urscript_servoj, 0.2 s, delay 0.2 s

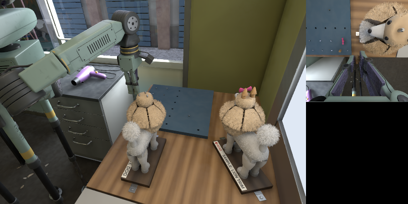R joints 76 113 -66 110 -59 103 64, 613 -96 245, 0 0 -100, -37 -93 0, 14. Torso joints 619. Base. Camera 664 -747 631, 2 82 -57, 100 -7 -7
servoj([1.3276, 1.9768, -1.1456, 1.9156, -1.0335, 1.7942, 1.1207])
rq_move(226)
set_torso([0.619])
set_base([0.000, 0.000, 0.0000])

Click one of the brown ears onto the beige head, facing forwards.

servoj([1.3404, 2.0138, -1.1068, 1.7600, -1.0218, 1.8945, 0.9993])
rq_move(234)
